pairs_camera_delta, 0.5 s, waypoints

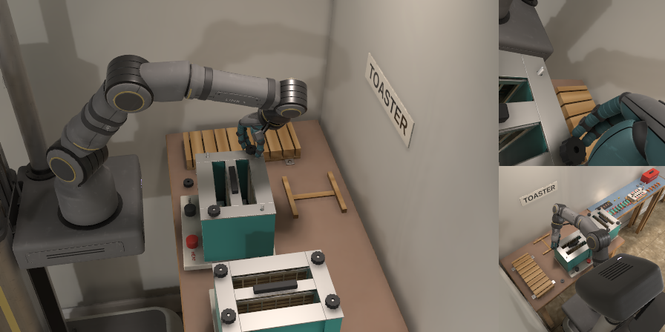R 5 -40 1332, 0 76 65, -63 -51 59, 33, tips 13 16 105, 18 62 105, 3 62 105. Base. Camera 1009, 0 -76 -65

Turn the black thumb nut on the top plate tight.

position x=-1 y=-1 z=+0 rotation rx=+0.4 ry=+1.3 rz=+1.5 grip=-12 thumb thumb_x=+0 thumb_y=+6 thumb_z=+0 index index_x=+0 index_y=-6 index_z=+0 middle middle_x=+0 middle_y=-5 middle_z=+0 | base forward=+0 left=+0 turn_left=+0.0
